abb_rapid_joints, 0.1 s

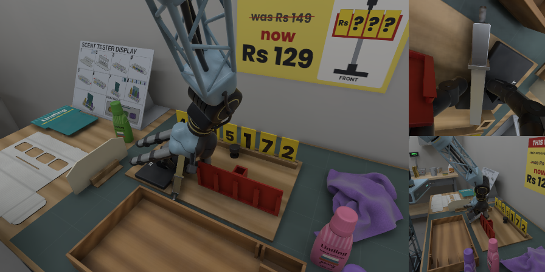R joints 58 54 45 117 -21 36 -134, 573 -93 893, -6 44 -89, -63 68 38, 29, tips 0 -27 176, 30 125 157, 0 26 178, -30 125 157. Torso joints 575. Camera 262 -505 1349, 58 58 -57, 68 -73 -5
MoveAbsJ [58.0,53.6,45.0,117.0,-20.5,36.1,-134.2], vmax, fine, tool0;
g_MoveTo 29.2;
Set_thumb [0.0,-27.0,175.9];
Set_index [30.3,124.7,157.0];
Set_middle [0.0,25.6,178.0];
Set_ring [-30.3,124.6,157.2];
Set_torso [575.3];

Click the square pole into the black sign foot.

g_MoveTo 20.4;
Set_thumb [0.0,-22.0,175.9];
Set_index [30.3,125.1,156.8];
Set_middle [0.0,20.5,178.0];
Set_ring [-30.3,124.8,157.1];
